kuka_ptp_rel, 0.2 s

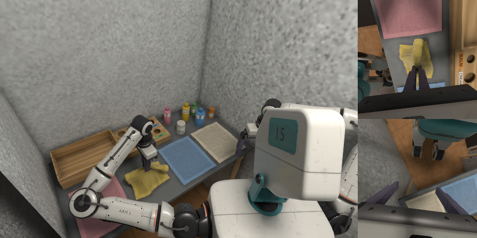R joints 157 19 -131 106 -31 75 -126, 360 -96 944, 0 0 -100, 0 100 0, 128. L joints 133 81 -104 118 110 -112 -18, 326 384 896, 0 0 -100, 85 53 0, 8. Torso joints 171. Base. Camera -220 301 1666, 75 -7 -66, -5 -100 4

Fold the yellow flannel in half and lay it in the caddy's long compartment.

L: PTP_REL {A1 0.92, A2 -1.34, A3 1.49, A4 -1.75, A5 1.57, A6 -1.99, A7 0.25}
L: GRIP(7.5)
